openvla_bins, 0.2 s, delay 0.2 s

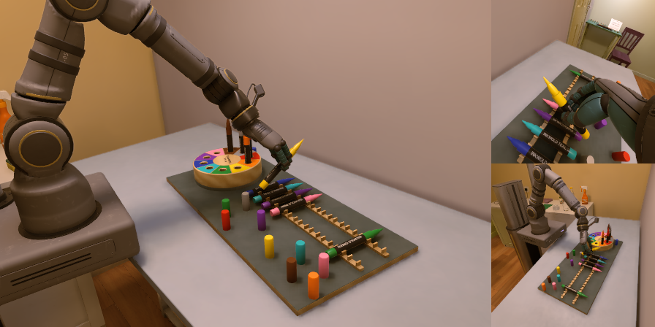R 82 -5 865, 37 67 64, 54 40 -74, 11, tips 13 27 104, 18 51 105, 3 52 106. Base. Camera 474, -7 -91 -40

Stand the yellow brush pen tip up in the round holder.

114 119 140 139 142 106 0 128 128 128 128 128 128 128 128 128 128 128 128
